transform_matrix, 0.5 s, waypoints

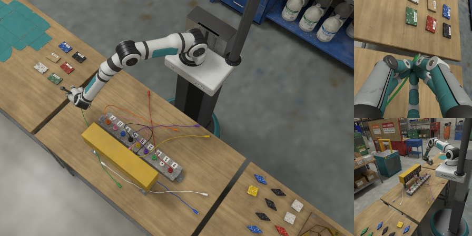R 542 -481 166, -24 -68 -70, -80 54 -26, 8, tips 0 -12 145, 9 -4 144, 6 9 144, -6 12 144, -11 -5 144. Base. Camera 1022 525 1965, -37 -22 -90, -61 79 6
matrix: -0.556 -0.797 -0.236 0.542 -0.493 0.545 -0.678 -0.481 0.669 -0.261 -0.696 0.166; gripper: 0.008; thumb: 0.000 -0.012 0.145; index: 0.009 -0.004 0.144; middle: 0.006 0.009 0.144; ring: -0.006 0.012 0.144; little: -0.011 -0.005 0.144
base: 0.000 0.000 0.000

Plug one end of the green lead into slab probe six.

matrix: -0.509 -0.857 -0.082 0.634 -0.501 0.373 -0.781 -0.504 0.700 -0.356 -0.619 0.260; gripper: 0.000; thumb: 0.000 -0.009 0.143; index: 0.005 -0.002 0.141; middle: 0.004 0.004 0.141; ring: -0.004 0.005 0.140; little: -0.006 -0.002 0.141
